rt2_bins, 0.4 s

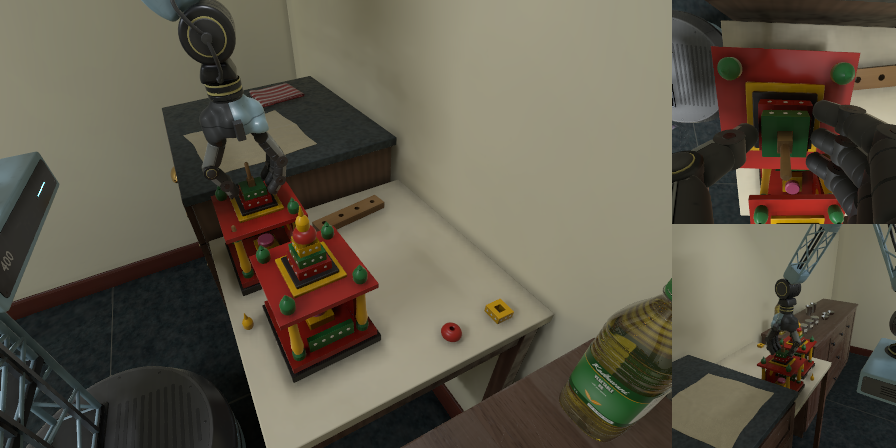R 541 77 975, 2 1 -100, 100 4 2, 54, tips 0 -39 176, 30 37 178, 0 38 178, -30 36 178. Base. Camera 504 -579 1364, 24 74 -63, 93 -36 -7

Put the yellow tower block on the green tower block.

0 130 126 162 128 128 128 151 128 128 128 128 128 128 128 127 128 128 128 128 128 128 128
